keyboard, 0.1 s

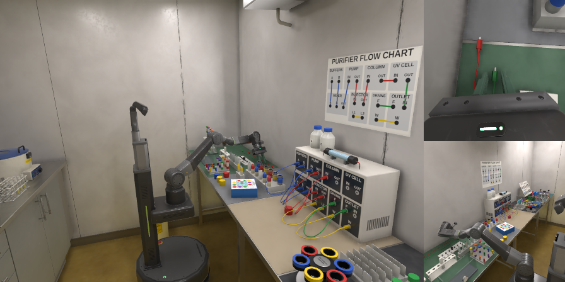R 383 653 1932, 21 87 -45, -91 0 -42, 29. Base. Camera 683, -1 23 97, 100 4 0

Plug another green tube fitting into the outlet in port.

> f2
